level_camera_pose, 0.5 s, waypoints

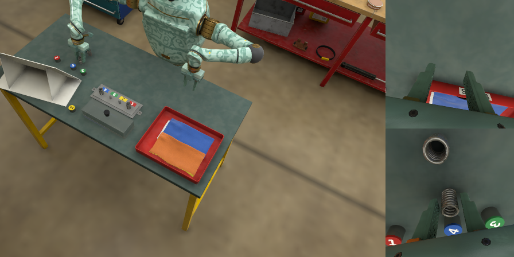R -536 1392 1282, -8 99 -15, 89 0 -46, 33. L 100 1293 1047, -8 99 -13, 89 1 -45, 44. Base. Camera 2271, 8 85 52, 100 -9 0
R366848570492599485589500454033 L525823512492599487589501455044 B500500500

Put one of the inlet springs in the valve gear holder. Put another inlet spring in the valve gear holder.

R366848570492599485589500454023
